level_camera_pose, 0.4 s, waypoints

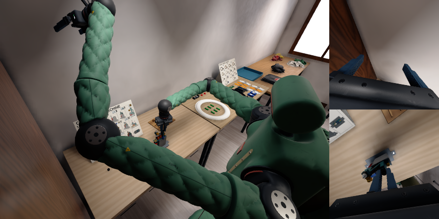R 37 782 794, 0 100 0, 89 0 47, 14. L -407 163 763, -85 47 24, 38 24 89, 110. Base. Camera 950, 4 60 80, 100 -6 0
R509696449500600500589500547014 L398541441415547524538524589110 B500500500

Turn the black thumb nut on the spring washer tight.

R509696449500600500593500462011 L399541441
